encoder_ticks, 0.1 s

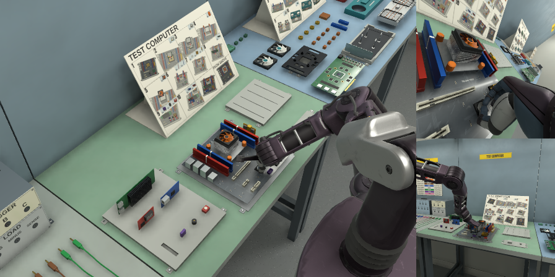R joints 68 66 -115 90 31 -57 122, 435 -440 16, 0 0 -100, 49 -87 0, 0, tips 14 30 91, 16 43 92, 5 37 62, -8 34 55, -18 33 50. Torso joints 796. Base. Camera 43 357 1043, 41 -56 -72, -80 -60 0
2822,2796,741,3076,2405,1397,3435,0,14,30,91,16,43,92,5,37,62,-8,34,55,-18,33,50,796,0,0,2048

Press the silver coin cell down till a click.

2822,2796,741,3075,2405,1397,3436,0,14,34,90,16,42,91,5,37,62,-8,34,55,-18,33,50,796,0,0,2048
